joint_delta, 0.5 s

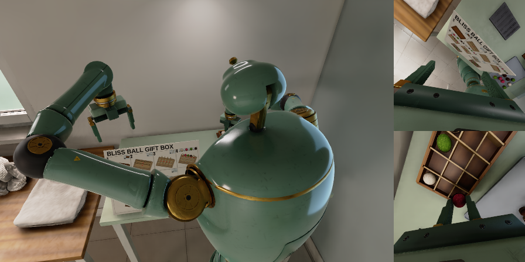R joints 68 54 -79 91 -135 97 79, 474 -333 98, 0 -1 -100, -95 -31 1, 30. L joints 137 51 -112 101 160 -121 88, 425 277 433, 0 0 -100, 0 -100 0, 110. Torso joints 415. Base. Camera -248 383 891, 66 -44 -61, -58 -81 -3

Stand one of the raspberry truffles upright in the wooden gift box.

R524433503228547460312498 L500500500500500500500500 B500500500
